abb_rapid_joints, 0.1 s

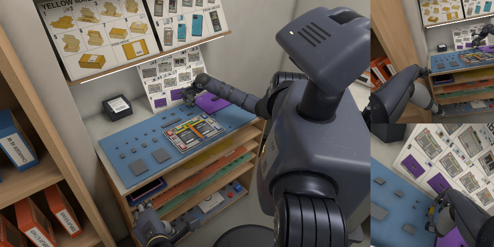R joints 1 40 18 97 20 -76 32, 474 -562 26, 0 0 -100, 74 -67 0, 11, tips 17 28 106, 18 65 108, 7 44 64, -10 41 57, -21 41 51. L joints -4 33 5 134 71 -71 5, 391 145 145, -4 -56 -83, -84 46 -27, 96, tips 15 12 123, 21 -106 124, 4 -106 125, -13 -107 122, -28 -104 102. Torso joints 687. Camera 219 468 817, 20 -73 -66, -97 -23 -4
T_ROB_R: MoveAbsJ [0.9,40.2,17.9,97.3,20.0,-76.4,32.0], vmax, fine, tool0;
T_ROB_R: g_MoveTo 11.2;
T_ROB_R: Set_thumb [17.3,28.3,106.4];
T_ROB_R: Set_index [17.7,65.0,107.8];
T_ROB_R: Set_middle [6.6,43.9,63.7];
T_ROB_R: Set_ring [-9.6,41.2,56.6];
T_ROB_R: Set_little [-21.4,40.7,51.3];
T_ROB_L: MoveAbsJ [-4.4,32.6,4.6,134.0,71.0,-71.2,5.3], vmax, fine, tool0;
T_ROB_L: g_MoveTo 96.0;
T_ROB_L: Set_thumb [15.0,12.0,123.1];
T_ROB_L: Set_index [21.1,-105.7,124.2];
T_ROB_L: Set_middle [4.0,-106.2,125.3];
T_ROB_L: Set_ring [-12.6,-106.9,121.5];
T_ROB_L: Set_little [-28.2,-104.4,102.2];
Set_torso [687.5];

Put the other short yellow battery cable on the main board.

T_ROB_R: MoveAbsJ [-0.7,39.0,18.0,103.7,18.4,-81.0,34.9], vmax, fine, tool0;
T_ROB_R: g_MoveTo 0.0;
T_ROB_R: Set_thumb [17.0,32.2,104.4];
T_ROB_R: Set_index [18.5,59.5,105.6];
T_ROB_R: Set_middle [6.6,44.9,62.6];
T_ROB_R: Set_ring [-10.6,42.2,55.9];
T_ROB_R: Set_little [-21.1,40.9,50.9];
T_ROB_L: MoveAbsJ [-4.4,32.6,4.7,134.0,71.1,-71.2,5.2], vmax, fine, tool0;
